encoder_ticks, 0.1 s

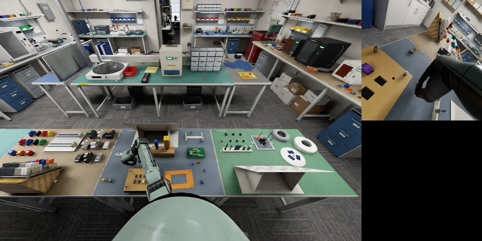R joints -28 25 64 35 -76 -73, 532 379 42, 0 0 -100, -11 99 0, 7, tips 19 37 148, 21 73 150, 8 53 80, -14 49 72. Torso joints 750. Base. Head 0 45. Camera 112 0 933, 71 0 -71, 0 -100 0
1729,2337,2773,2450,1179,1216,7,19,37,148,21,73,150,8,53,80,-14,49,72,750,0,0,2048,2049,2560

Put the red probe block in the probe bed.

1722,2291,2879,2416,1189,1344,0,20,46,146,23,65,147,8,53,78,-14,49,70,750,0,0,2048,2049,2561
